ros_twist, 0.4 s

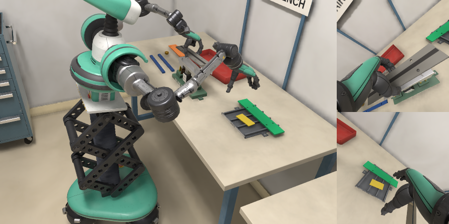R 495 -401 1069, 1 0 -100, 100 0 1, 96, tips 15 -12 123, 21 106 124, 4 106 125, -13 107 122, -28 104 102. L 474 -4 1054, 0 0 -100, -100 0 0, 51, tips 15 -11 125, 24 -77 125, 7 -77 125, -10 -43 56, -22 -42 51. Base. Camera -257 -1314 1750, 34 74 -58, 92 -40 2

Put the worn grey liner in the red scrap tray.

right_twist: {linear: {x: 0.000, y: 0.000, z: 0.000}, angular: {x: 0.00, y: 0.00, z: 0.00}}
right_gripper: {position: 0.096}
right_thumb: {thumb_x: 0.000, thumb_y: 0.000, thumb_z: 0.000}
right_index: {index_x: 0.000, index_y: 0.000, index_z: 0.000}
right_middle: {middle_x: 0.000, middle_y: 0.000, middle_z: 0.000}
right_ring: {ring_x: 0.000, ring_y: 0.000, ring_z: 0.000}
right_little: {little_x: 0.000, little_y: 0.000, little_z: 0.000}
left_twist: {linear: {x: 0.067, y: 0.038, z: 0.043}, angular: {x: -0.01, y: 0.01, z: 0.06}}
left_gripper: {position: 0.036}
left_thumb: {thumb_x: 0.000, thumb_y: 0.000, thumb_z: 0.000}
left_index: {index_x: 0.000, index_y: 0.000, index_z: 0.000}
left_middle: {middle_x: 0.000, middle_y: 0.000, middle_z: 0.000}
left_ring: {ring_x: 0.000, ring_y: 0.000, ring_z: 0.000}
left_little: {little_x: 0.000, little_y: 0.000, little_z: 0.000}
cmd_vel: {linear: {x: 0.000, y: 0.000}, angular: {z: 0.000}}
